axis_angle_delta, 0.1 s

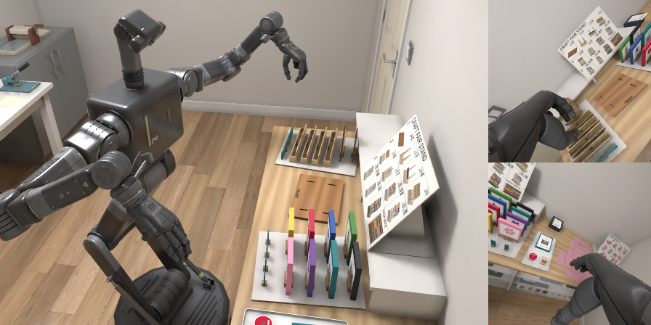R 374 -427 363, 0 0 -100, 100 1 0, 96, tips 15 -12 123, 21 106 124, 4 106 125, -13 107 122, -28 104 102. L 341 510 399, 0 0 -100, -100 0 0, 20, tips 15 -29 124, 24 -64 125, 6 -64 125, -10 -40 67, -22 -39 60. Base. Camera 881 -1034 1128, -36 74 -57, 90 43 -1

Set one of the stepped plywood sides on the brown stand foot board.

right position: 0.0 0.1 0.0; thumb: 0.0 0.0 0.0; index: 0.0 0.0 0.0; middle: 0.0 0.0 0.0; ring: 0.0 0.0 0.0; little: 0.0 0.0 0.0
left position: 0.0 0.1 0.0; rotation: -0.38 -0.92 0.04 0.1; gripper: 2.0; thumb: 0.0 0.0 0.0; index: 0.0 0.0 0.0; middle: 0.0 0.0 0.0; ring: 0.0 0.0 0.0; little: 0.0 0.1 0.0
base: 1.4 3.8 -4.4
